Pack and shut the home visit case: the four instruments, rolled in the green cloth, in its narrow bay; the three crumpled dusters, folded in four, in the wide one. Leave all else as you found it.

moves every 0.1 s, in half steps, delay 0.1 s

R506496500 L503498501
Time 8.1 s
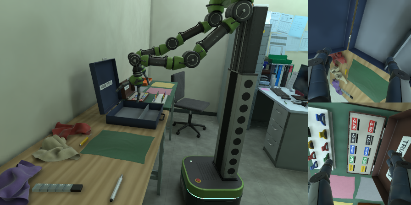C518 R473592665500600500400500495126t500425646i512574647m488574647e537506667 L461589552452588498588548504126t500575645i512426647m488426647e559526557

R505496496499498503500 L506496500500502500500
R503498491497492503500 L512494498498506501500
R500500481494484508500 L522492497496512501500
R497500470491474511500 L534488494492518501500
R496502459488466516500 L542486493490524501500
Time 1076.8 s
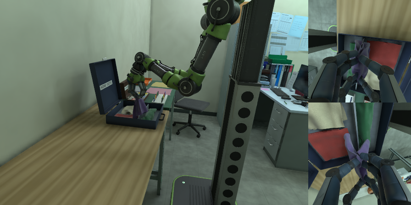C518 R479591562514593465597480485000t500493643i512508644m488507647e571559589 L476587542518597485403521515000t500506643i512488644m488491647e550556501

hold
hold
hold
hold
hold
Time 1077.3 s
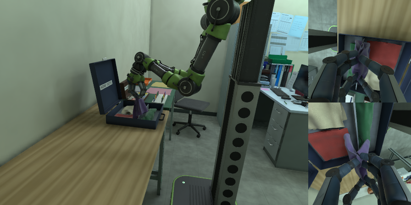C518 R479591562514593465597479485000t500493643i512508644m488507647e571559589 L476587542519597484403521515000t500506643i512488644m488491647e550556501

hold
hold
hold
L502500499
R501502502 L502504499
R499506504 L501508502502500499500
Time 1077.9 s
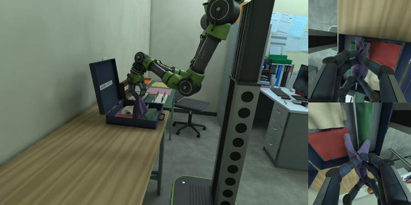C518 R479591562514593465597479485000t500493643i512508644m488507647e571559589 L476587542519597484403521515000t500506643i512488644m488491647e550556501

R500510506502500499500 L499512504
R500512506504500499500 L499514504504500501500
R500512506506498498500 L499516504506498500500
R499512504508498499500 L499516503508498499500
R497510503508498499500 L498516501508498499500
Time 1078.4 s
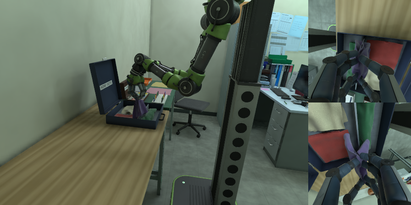C518 R479593563515593467597479485000t500494643i512508644m488507647e571559589 L476589543519597486403521515000t500506643i512488644m488491647e550556501

R494510502510498499500 L496516499508498499500
R492508501510498499500 L491516499508498499500
R486506502508498499500 L485514499510498499500
R480504504509498501500 L479512500509498501500
R474504504 L473508502509498501500
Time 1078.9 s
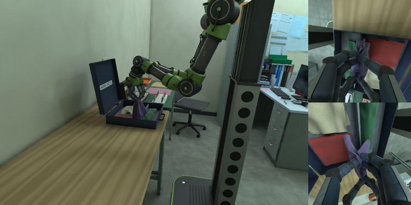C518 R477596563516595473597479485000t500494643i512508644m488507647e569558588 L475593543520598492403521515000t500506643i512488644m488491647e550557500

R472502505507500502500 L470508503507500502500
R470504505507500502500 L468508504507500502500
R470504505507500502500 L468508504507500502500
R468506506507498502500 L470510503507498502500
R470508505505498503500 L470512503505498503500
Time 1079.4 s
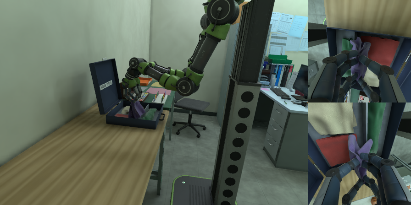C518 R471597564515596478597481484000t500494643i512508644m488507647e563556587 L468595544519598498403519515000t500506643i512488644m488491647e547555500

R470510505505498503500 L471514503506498505500
R472512505506500505500 L470516503506500505500
R472512505506500505500 L471516503506500505500
R474514504506500505500 L471516503506500505500
R472512505506500505500 L471516503506498505500
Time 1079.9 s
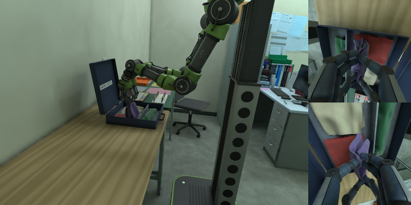C518 R465599565514597481597483485000t500494643i512508644m488507647e559555587 L462598545518598501403517515000t500506643i512488644m488491647e544554501

R475514506506500505500 L471518503506498505500
R474516504 L471518503506500505500
R474516504504498505500 L473520502504500505500
R477520505504498505500 L475522502504500505500
R478520505504500505500 L478524503504500505500
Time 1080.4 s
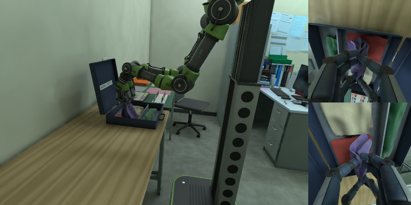C518 R459602566512598484598486484000t500494643i512508644m488507647e555553586 L456602546515599504402515515000t500506643i512488644m488491647e541553501

R478520505504500505500 L478524503504500505500
R478520505504500505500 L478524503504500505500
R478522505504500505500 L478522503504498505500
R478522505504500505500 L478524503504498505500
R480524504 L480524502504500505500
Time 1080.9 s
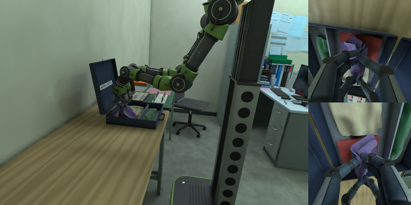C518 R454607567509599487598489485000t500494643i512508644m488507647e552552585 L451607547512599507402511515000t500506643i512488644m488491647e539552502

R480522504503500503500 L482524502504500505500
R484522503503500503500 L484524501
R486522502502500506500 L485524500501500504500
R488524502 L486524502501500504500
R489524504 L488524502502500506500
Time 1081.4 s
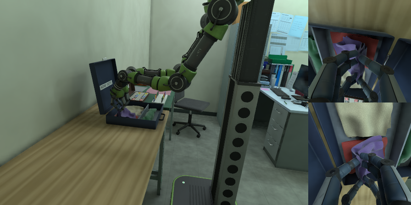C518 R450612568507599489598492484000t500494643i512508644m488507647e549550585 L447612548510599509402509515000t500506643i512488644m488491647e537551502

R489524504501500504500 L488524502
R490524503501500504500 L490524501502500506500
R494522502502500506500 L492522501
R496520501500500506500 L496522499500500506500
R500520500500500506500 L499520498500500506500
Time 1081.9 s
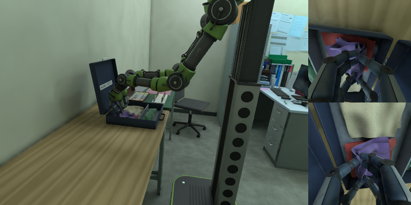C518 R447617568504599489599495485000t500494643i512508644m488507647e548550585 L444617548507599510401505515000t500506643i512488644m488491647e535550503

R503520501500500506500 L504520499501500508500
R504518501502500506500 L506518498
R504516501502500506500 L506516498500500506500
R504512499 L504512499
R504508501501500504500 L504508499501500504500
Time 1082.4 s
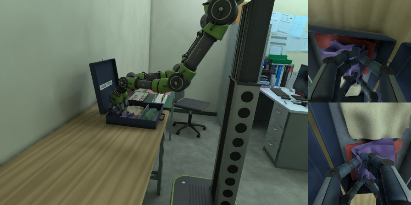C518 R447621568500599490599499485000t500494643i512508644m488507647e549550585 L444621548503599510401501515000t500506643i512488644m488491647e537551502

hold
hold
hold
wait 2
R502500499
L500500500
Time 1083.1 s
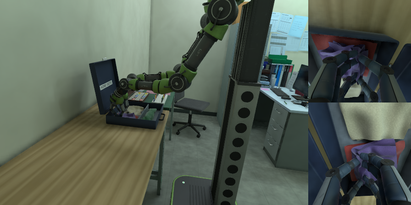C518 R447622568498600490599500485000t500494643i512508644m488507647e550551585 L444622548502599510401500515000t500506643i512488644m488491647e538552502

R500504500 L500504500
R501504502 L500506500
R501506502 L499506498
L501504497
hold
